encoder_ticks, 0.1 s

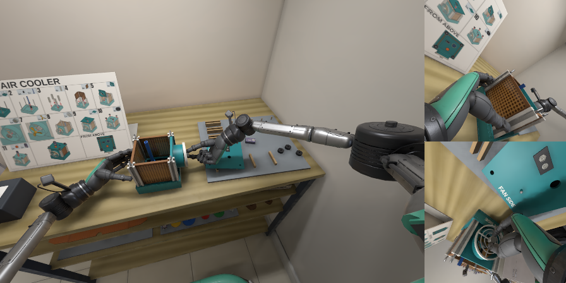R joints 70 42 -91 76 134 -50 95, 517 -44 92, -1 100 0, -3 0 -100, 5, tips 15 34 125, 16 63 125, 7 45 62, -10 43 56, -22 41 51. L joints 15 33 -19 72 138 -50 -18, 520 163 84, -1 -100 -1, -100 1 0, 96, tips 15 14 122, 22 -107 123, 4 -108 125, -13 -108 121, -28 -105 102. Torso joints 311. Base. Head -14 41. Camera 108 -20 550, 69 -18 -70, -23 -97 1
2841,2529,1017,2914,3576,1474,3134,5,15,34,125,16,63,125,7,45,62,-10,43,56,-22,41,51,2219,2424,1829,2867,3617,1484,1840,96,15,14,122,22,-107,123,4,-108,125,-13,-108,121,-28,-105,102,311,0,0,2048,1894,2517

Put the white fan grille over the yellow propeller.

2841,2536,1015,2925,3573,1485,3140,0,16,44,122,17,53,122,7,44,63,-10,43,55,-21,41,51,2219,2424,1829,2867,3617,1484,1840,96,15,14,123,22,-107,124,4,-107,125,-13,-108,121,-28,-105,102,311,0,0,2048,1895,2517
